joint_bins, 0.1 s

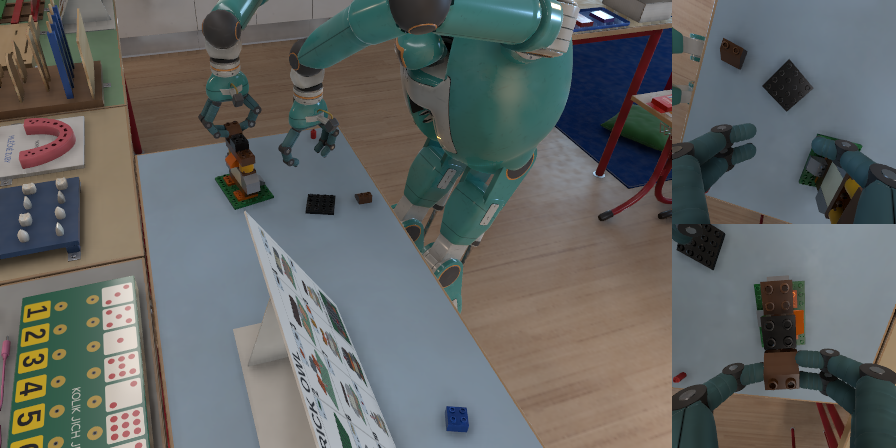R joints 95 39 -71 73 86 -88 53, 567 -92 132, 0 0 -100, 100 2 0, 26, tips 0 -24 129, 12 19 130, -12 19 130. L joints 123 36 -114 101 -72 53 92, 438 28 102, 0 -1 -100, 97 24 0, 55, tips 0 37 134, 12 -35 136, -12 -36 136. Torso joints 452. Base. Camera 879 966 804, -37 -66 -65, -89 46 3

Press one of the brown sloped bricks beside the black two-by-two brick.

127 128 128 128 127 129 128 22 128 128 128 128 128 128 128 128 128 128 128 128 128 128 128 128 113 128 128 128 128 128 128 128 128 128 128 128 128 128
